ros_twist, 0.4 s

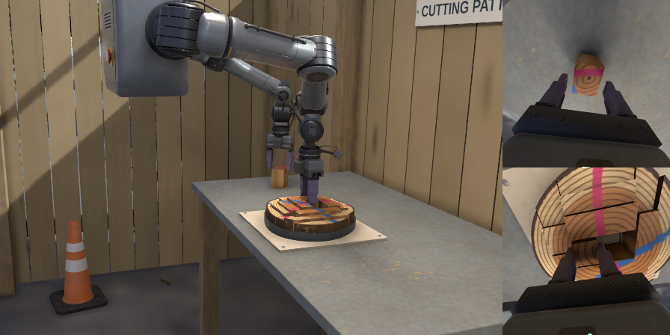R 486 -12 83, 1 -1 -100, -3 -100 1, 41. L 581 417 85, 0 0 -100, 75 -66 -1, 68. Base. Camera -254 -1421 520, 36 91 -21, 93 -36 1

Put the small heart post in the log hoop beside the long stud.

right_twist: {linear: {x: 0.000, y: 0.000, z: 0.000}, angular: {x: 0.00, y: 0.00, z: 0.00}}
right_gripper: {position: 0.056}
left_twist: {linear: {x: 0.000, y: 0.000, z: 0.000}, angular: {x: 0.00, y: 0.00, z: 0.00}}
left_gripper: {position: 0.041}
cmd_vel: {linear: {x: 0.000, y: 0.000}, angular: {z: 0.000}}
